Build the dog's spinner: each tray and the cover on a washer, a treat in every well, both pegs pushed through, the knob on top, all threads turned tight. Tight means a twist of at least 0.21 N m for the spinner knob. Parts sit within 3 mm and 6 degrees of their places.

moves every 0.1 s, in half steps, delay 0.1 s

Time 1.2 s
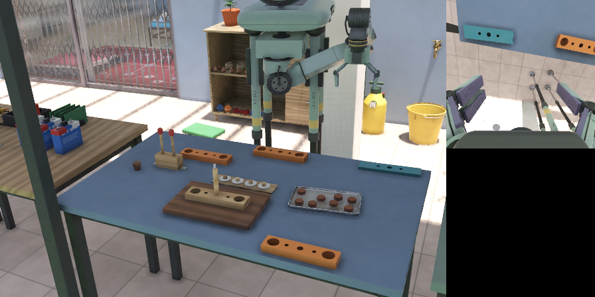C525 R610639669500600500405500530120e632619746

hold
B503502500
B510506502
B520512504
B530518506
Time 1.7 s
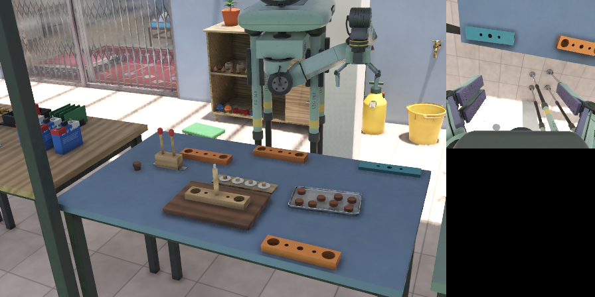C525 R611638667500600500404500530120e633619744

B539523507
B546527508
B551530509
B555533510
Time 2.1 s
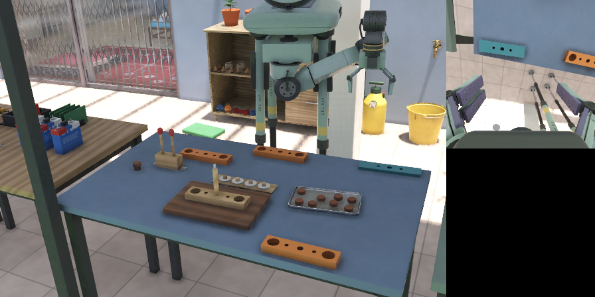C525 R619639648500600500404500527120e638619728

B557534510
B559534510
B556533510
B553531510
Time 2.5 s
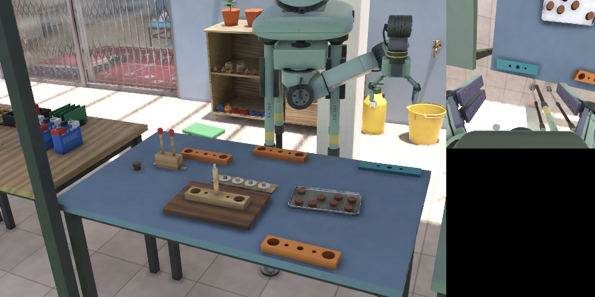C525 R630639621500600500403500525120e647619703

B546528508
B540524507
B532519506
B523513504
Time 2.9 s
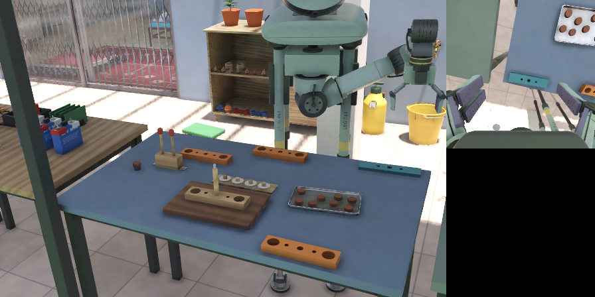C525 R640639601500600500403500522120e656619682

B513507502
hold
hold
hold
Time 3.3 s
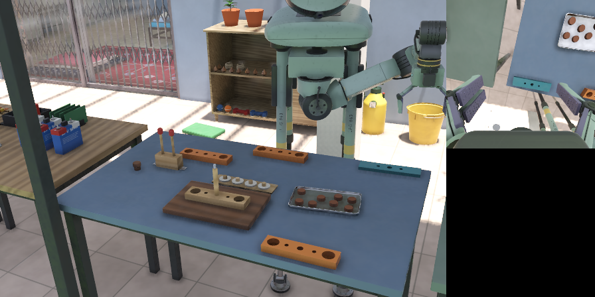C525 R643639597500600500402500522120e658619675

hold
hold
hold
R488510496500498500460
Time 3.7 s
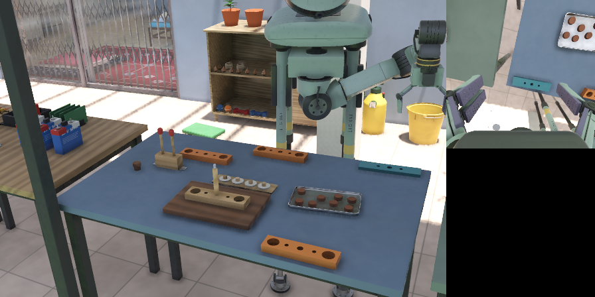C525 R643639597500600500402500522120e658619676

R473526492500496500460e501502498
R451548485500492500460e498496499
R434562480500490500460e499498490
R424570477500488500460e501506478
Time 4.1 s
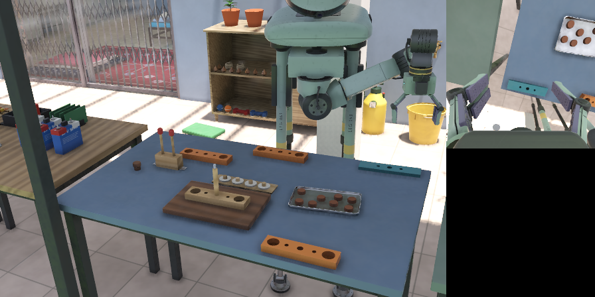C525 R635646594500600500402500517104e658619675

R418576474499488502460e501512469
R420576475499488502460e501512464
R420576475499488502460e498510458
R418576474499486502467
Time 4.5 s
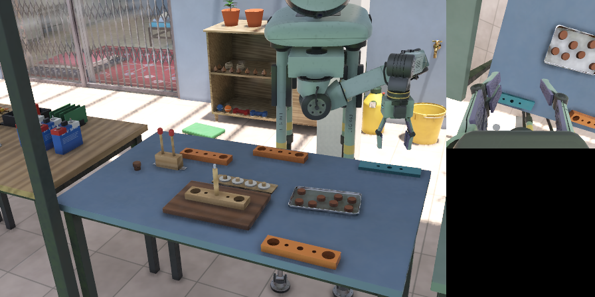C525 R618662589500600500400500509067e658621669

R418576474499486502500
R418576474499488502500
R422572476500488500500e487508441
R427568479500488500500e486516438
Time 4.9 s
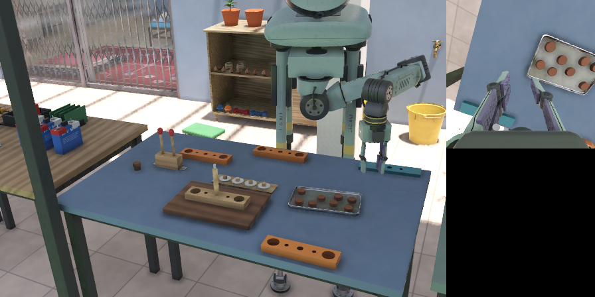C525 R601678584500600500400500499039e656623657

R438558480497490501500e487526443
R457540486497494501500
R473524492499496502500
R488510496
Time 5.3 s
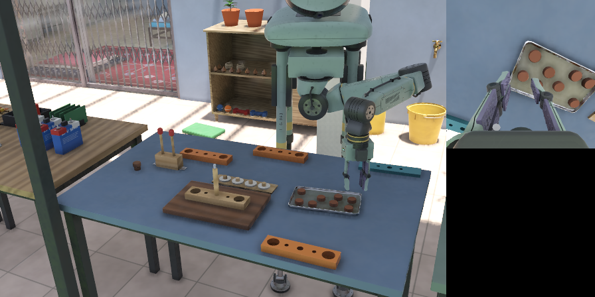C525 R590689580501600500400501493039e653627645

hold
R500500500
hold
R500502500
R500510500
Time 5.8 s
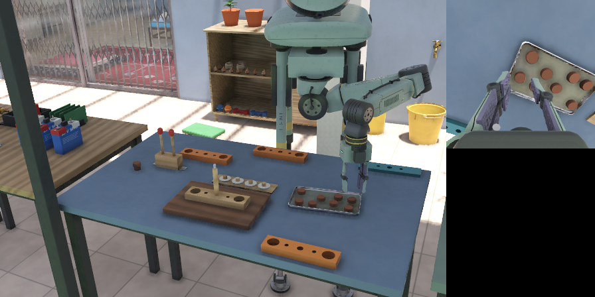C525 R589690580500600500400500492039e653628644

R500520500
R500534500
R502542501
R499536502
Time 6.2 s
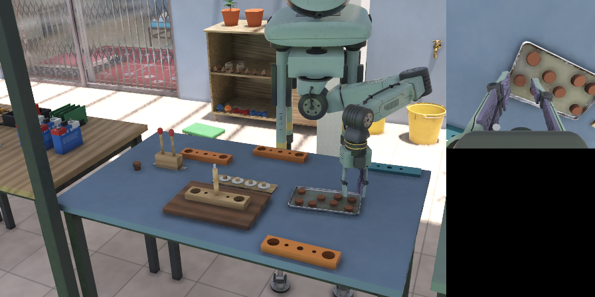C525 R589696580500600500400500492039e653630643

R500522500
R500510500
hold
hold
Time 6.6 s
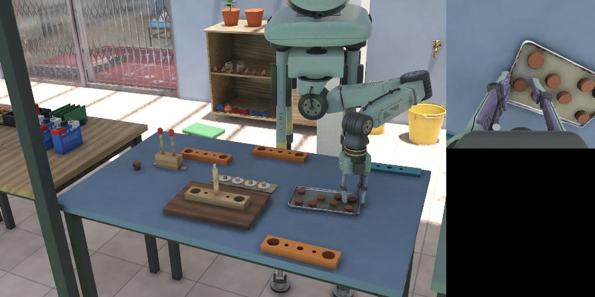C525 R589700580500600500400500492039e654633642

hold
R500500500500500500483
hold
hold
hold
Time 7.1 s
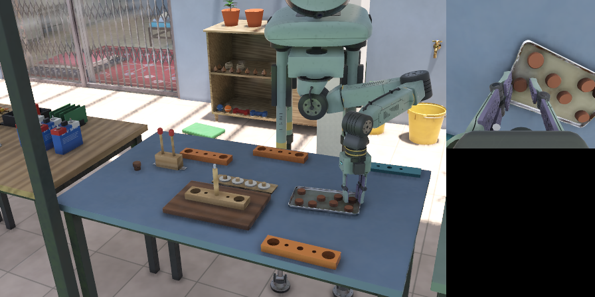C525 R589700580500600500400500492028e654633643

hold
hold
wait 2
R500482500
R494464499e493476501
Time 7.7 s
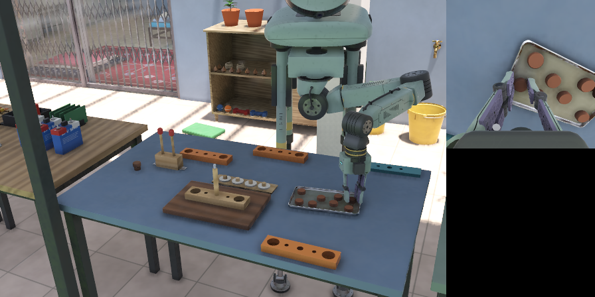C525 R589700580500600500400500492024e654633643

R467446498
R435440499
R409448496e458482439
R395460496e449498422
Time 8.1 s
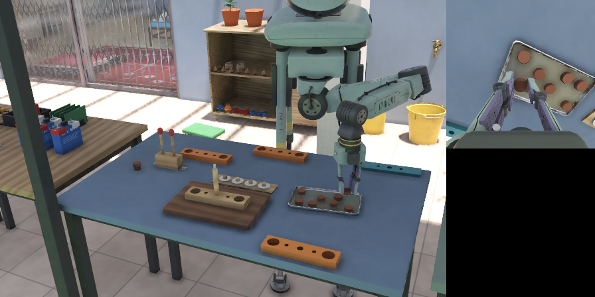C525 R582690580500600500400500492024e650627639

R393474497e443500421
R386480497500500500500e432486424
R386484497e424484427
R388486496e423510424
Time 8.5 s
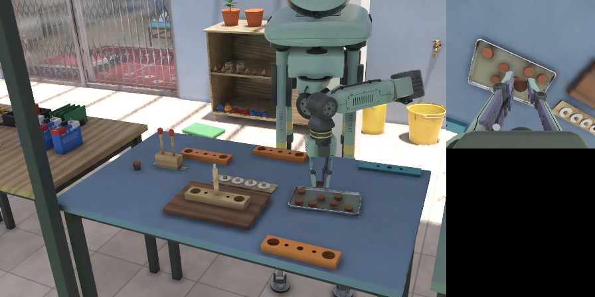C525 R559683579500600500400500492024e638625623

R389488495e418516428
R389490495e412502439
R386490497e406492447
R386492497e402490454
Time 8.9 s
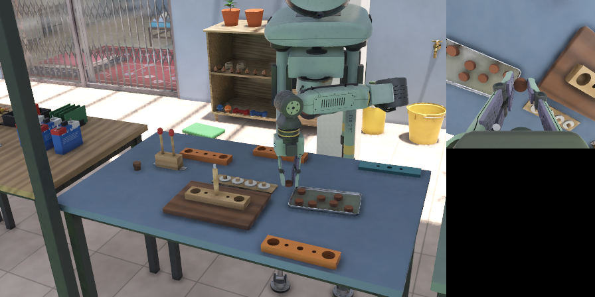C525 R535680578500600500400501492024e620626608

R389500495e403496461
R389506495e400500466
R400518496e411508472
R418528496e427514479
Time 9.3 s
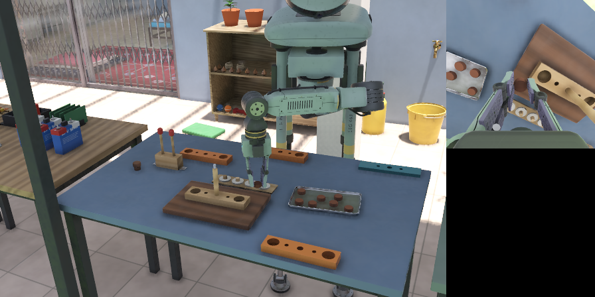C525 R511680578501600500400501492024e598624599

R451530498e457512488
R480526498
R496516498
hold
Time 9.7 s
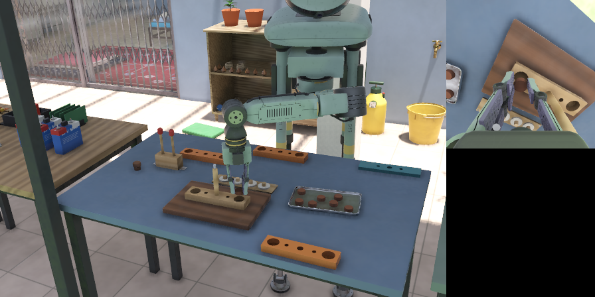C525 R499685577501600500400501492024e587627596

hold
hold
R501512498
R501524498
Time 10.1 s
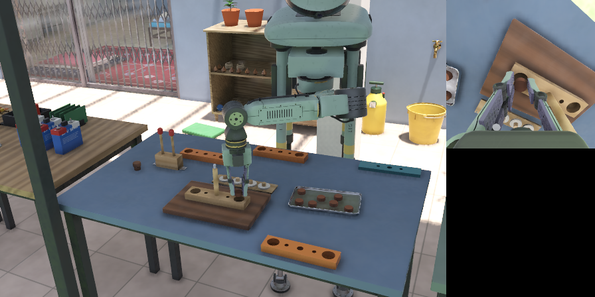C525 R498686577500600500400500492024e587627596

R501526498
R502520501
R502512501
R500506500500500500522
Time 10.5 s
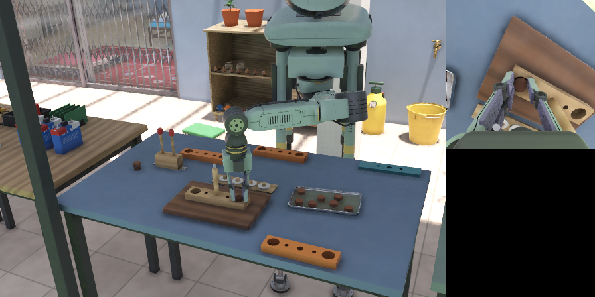C525 R499691577500600500400500492024e587630595

hold
hold
hold
hold
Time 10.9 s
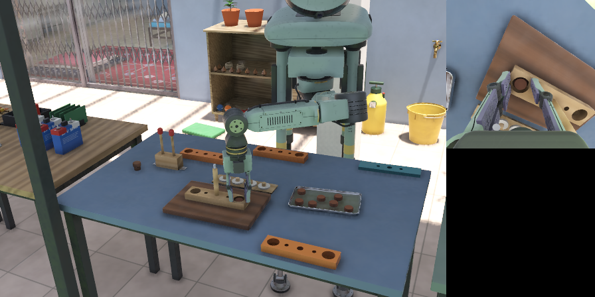C525 R499692577500600500400500492042e587630595

hold
hold
hold
R502482501
R506462501
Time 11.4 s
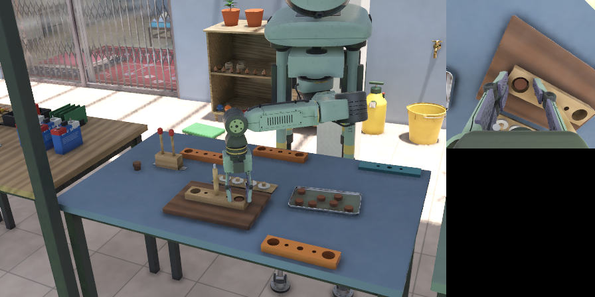C525 R499691577500600500400500492046e587630595

R532444504500502500500e528468515
R562440506500506500500
R591454508500508500500
R605478511500508500500
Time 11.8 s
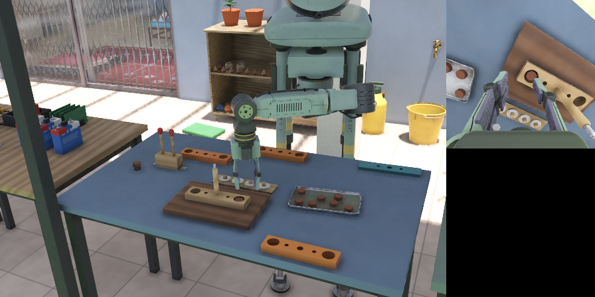C525 R508680578500600499400500495046e594625598

R611500513501508498500e603502537
R616510513503510499493e603508544
R613518513503510499500e601516548
R611524513501508498500e595522551
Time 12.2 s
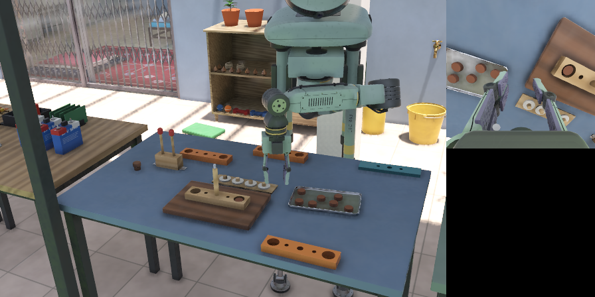C525 R531680581499600500400499502044e615625606

R610524512501508498500e592526557
R613524513501510498500e590530565
R613524513501510498500e583530570
R610524512501508498500e576530573
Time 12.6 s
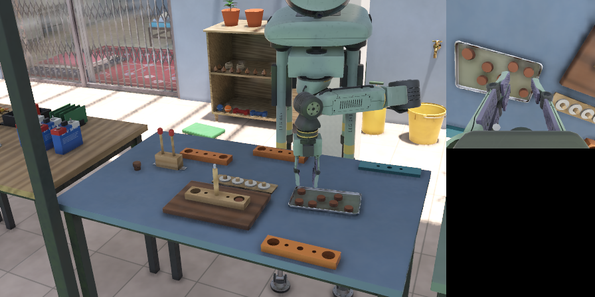C525 R555685583500600499400500508039e636631618

R601524511501508498500e566526572
R586520510501508498500
R561514506
R537508504500502500500
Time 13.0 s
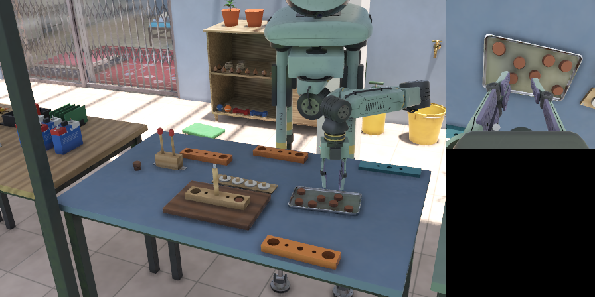C525 R575689586500600500401500514039e650637633

R515504501
R504500500
R500500500501500498500
R500500500
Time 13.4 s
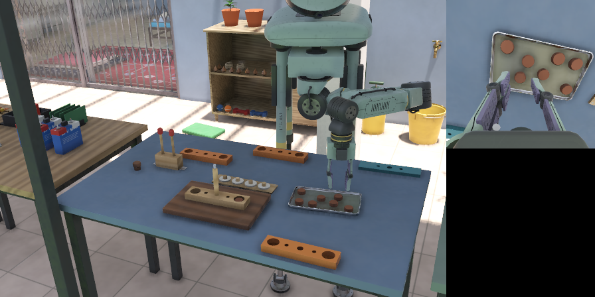C525 R578690586500600499401500514039e653639637

R500502500
R500510500
R500522500
R500534500
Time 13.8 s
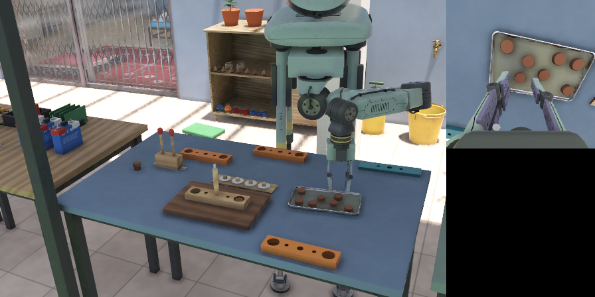C525 R579692586500600500401500514039e653639637

R500542500
R500534500e504510502
R500522500
R500510500
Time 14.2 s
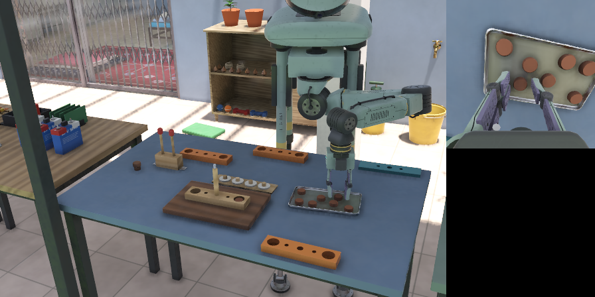C525 R579699586500600500401500514039e653643637

hold
hold
R500500500500500500483
hold
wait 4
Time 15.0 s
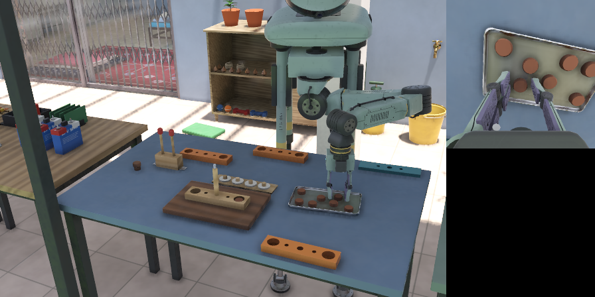C525 R579700586500600500401500514038e653643637

hold
hold
hold
hold
R500482500
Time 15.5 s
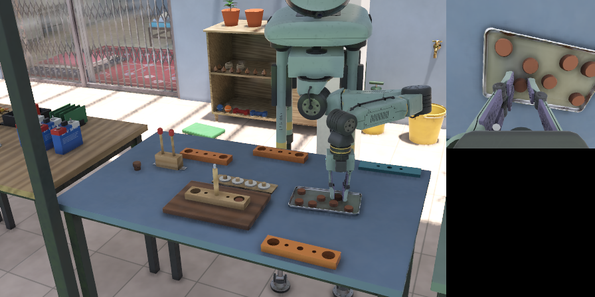C525 R579700586500600500401500514025e653643637

R495464502
R476444503
R451430503
R425428505e454450450
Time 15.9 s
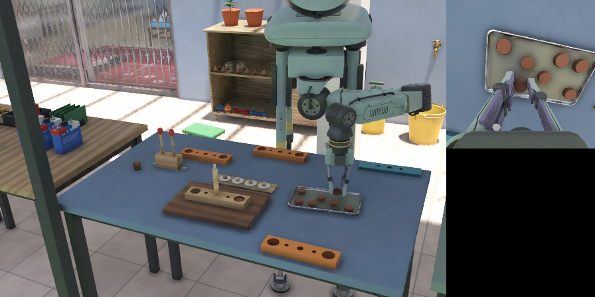C525 R577693586500600500401500514025e652640635

R410436506502502501500e443450442
R406446506e437454441
R401452506500502500500e429456441
R397456506e424458443
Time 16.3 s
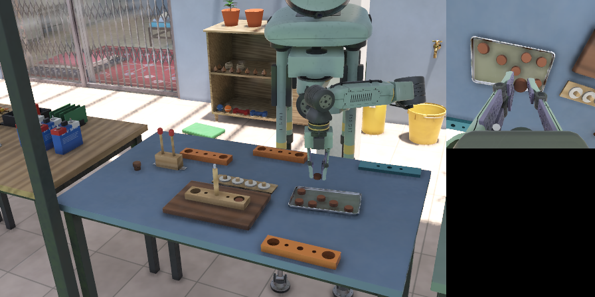C525 R559679587500600500401500515025e641629624

R397458506e420466446
R399460507e416464453
R399462507499502502500e415466459
R396460507e409486453
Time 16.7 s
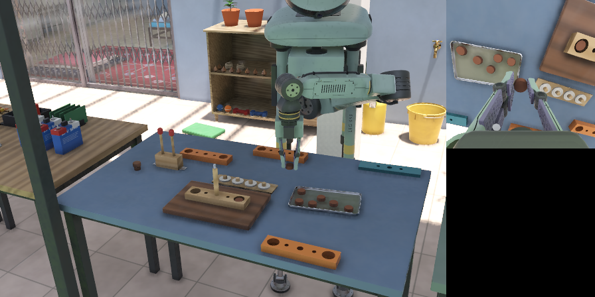C525 R537670589501600500401501516025e623621612

R399460507e406504451
R396462507e400494462
R397462506500502500500e399478477
R399462507e400474487
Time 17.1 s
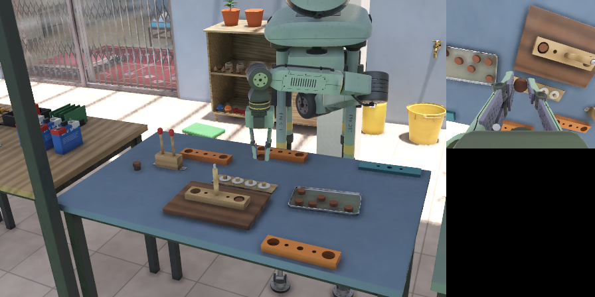C525 R515661590500600500401500517025e602618603

R396462507e397478492
R396468507e399482498
R394478506499502502500e397488501
R392496506e398498504
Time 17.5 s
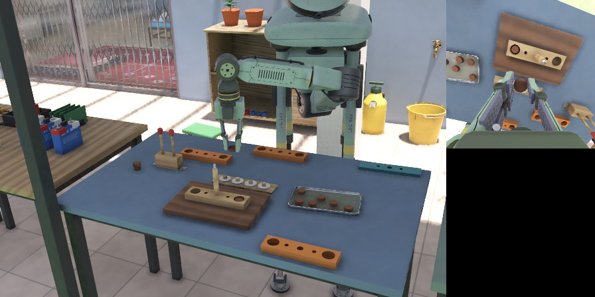C525 R493653592501600501402501518025e580613601

R397518506e405512503
R410548506e420526500
R426574503e439536494
R448596499499502502500e465544488
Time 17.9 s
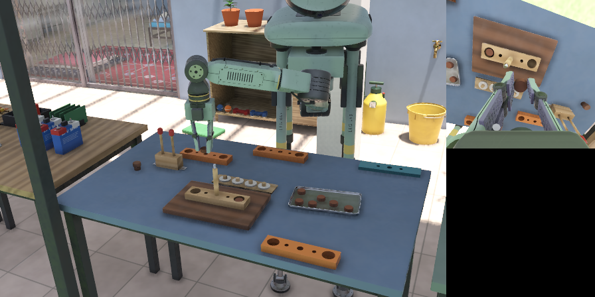C525 R471656594501600501402501518025e558615602

R468604501e483546484
R487598500e500542484
R496586500
R500562500
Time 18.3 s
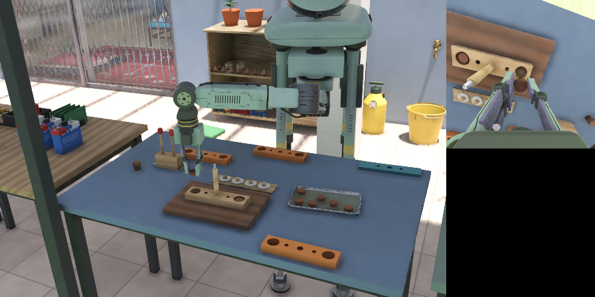C525 R463677594501600501402501519025e552624599

R500538500
R501516498
hold
hold
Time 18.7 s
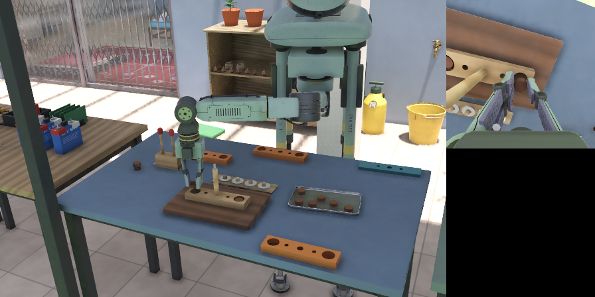C525 R463686594500600500402500519025e553629598

hold
R500512500
R501524498
R501528498
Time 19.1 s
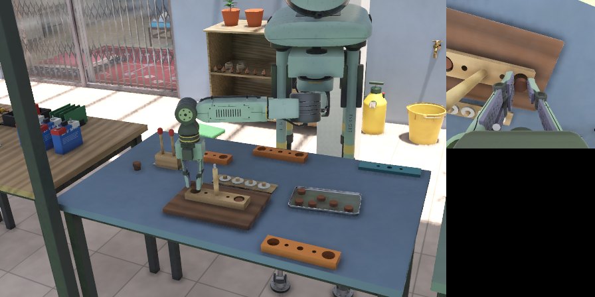C525 R463688594500600500402500519025e553629597

R500522500
hold
R500504500500500500522
hold
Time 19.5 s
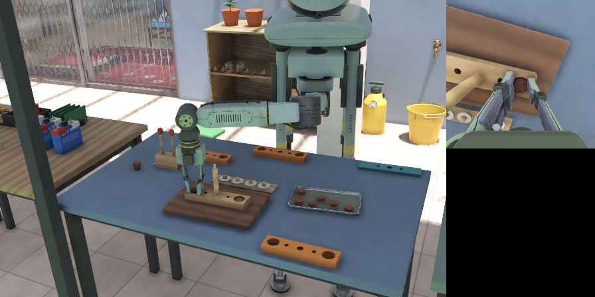C525 R463692594500600500402500519025e553632597

hold
hold
hold
hold
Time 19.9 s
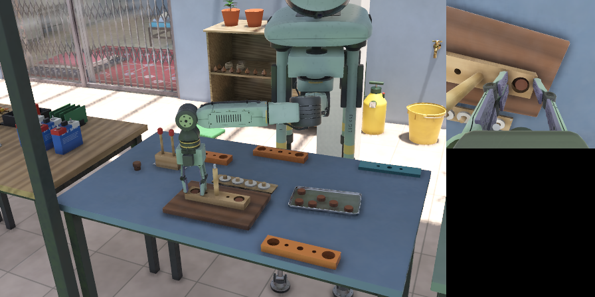C525 R463692594500600500402500519047e553632597

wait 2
R500482500
R500462500e501476507
R500430500e502462513
R502406501e500456516
